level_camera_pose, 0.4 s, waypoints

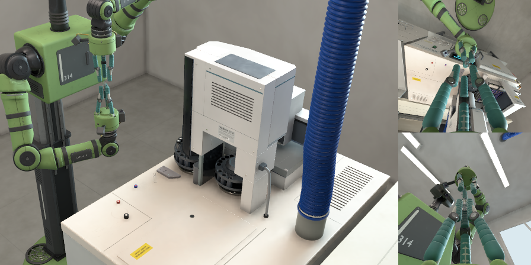R -286 833 1572, 0 -100 0, 81 0 -59, 10. L -282 783 1565, 0 100 0, -15 0 99, 23. Camera 1096, 2 53 85, 100 -4 0
R429708643500400500581500441010 L430696641500600500485500599023

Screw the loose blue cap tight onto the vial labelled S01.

R429708643500400500587500450000 L440705624500600500498500600023
